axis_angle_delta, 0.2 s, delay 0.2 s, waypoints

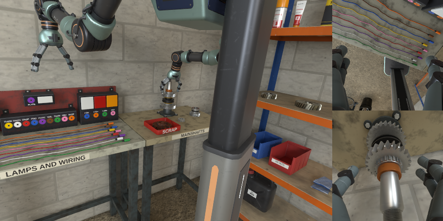R 487 -500 178, 30 -15 -94, 53 85 3, 99, tips 0 -59 146, 12 57 146, -12 57 147. L 608 186 339, 0 0 -100, 0 -100 0, 126, tips 0 75 145, 12 -74 147, -12 -74 147. Base. Camera -284 598 449, 56 -77 -30, -80 -60 6

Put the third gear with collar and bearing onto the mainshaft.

right position: -6.4 0.2 4.0; rotation: 0.02 0.05 -1.00 12.1; gripper: 8.8; thumb: 0.0 0.7 0.0; index: 0.0 -0.5 0.0; middle: 0.0 -0.3 -0.1
left position: -0.1 0.0 0.0; rotation: -0.35 -0.93 -0.03 0.1
base: 0.0 -0.1 0.0
